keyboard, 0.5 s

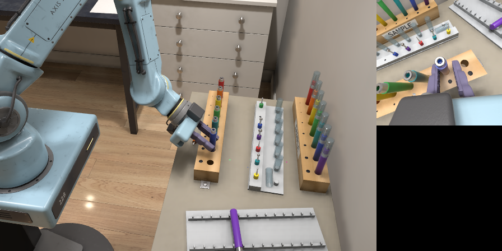R 64 613 635, 78 53 -33, -39 1 -92, 24. Camera 684, 0 67 74, 100 -1 0

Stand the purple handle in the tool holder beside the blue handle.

> a29 r21 w12
